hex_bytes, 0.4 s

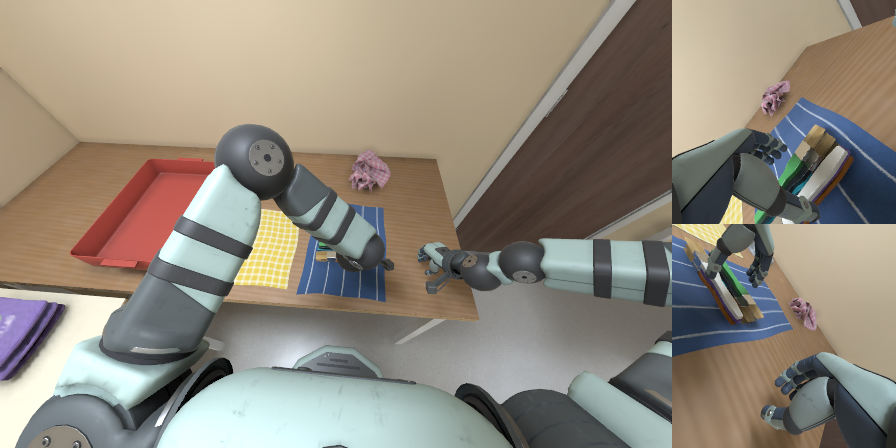R 248 583 263, 0 100 0, -18 0 98, 26, tips 13 20 105, 17 59 106, 3 59 105, -11 59 102. L 56 580 322, 1 100 9, -7 9 -99, 69, tips 12 1 105, 18 -80 106, 3 -80 105, -11 -80 102. Base. Head 5 55. Camera 641, 0 82 57, 100 0 0

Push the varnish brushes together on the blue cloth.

800800800800800800ABC8008008008008008008008008008008008007D17B27F589C7EA7CF00080083E7F68017BA7F57FE7B38017FF7BD802800800800800800
